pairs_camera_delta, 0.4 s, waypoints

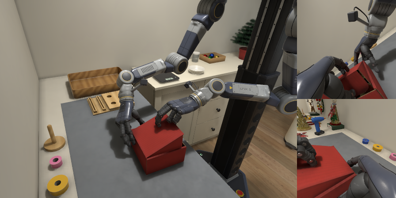R -43 140 723, 46 86 21, -43 42 -80, 96, tips 15 -12 123, 23 97 126, 6 106 125, -10 40 66, -22 39 59. L 62 97 693, -49 84 22, 74 27 61, 49, tips 15 -15 125, 23 -79 125, 7 -79 125, -10 -40 66, -21 -39 60. Base. Camera 545, 3 -86 -51

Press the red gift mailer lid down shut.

R: position x=+2 y=+1 z=+1 rotation rx=+0.2 ry=-0.3 rz=-0.3 thumb thumb_x=+0 thumb_y=+0 thumb_z=+0 index index_x=+1 index_y=-5 index_z=+2 middle middle_x=+0 middle_y=+0 middle_z=+0 ring ring_x=+0 ring_y=+0 ring_z=+0 little little_x=+0 little_y=+0 little_z=+0 | L: position x=+3 y=+0 z=+1 rotation rx=+1.6 ry=+2.5 rz=-2.2 grip=+15 thumb thumb_x=+1 thumb_y=+9 thumb_z=-1 index index_x=+0 index_y=-10 index_z=+0 middle middle_x=+0 middle_y=-10 middle_z=+0 ring ring_x=+0 ring_y=+0 ring_z=+2 little little_x=+0 little_y=+0 little_z=+0 | base forward=+0 left=+0 turn_left=+0.0
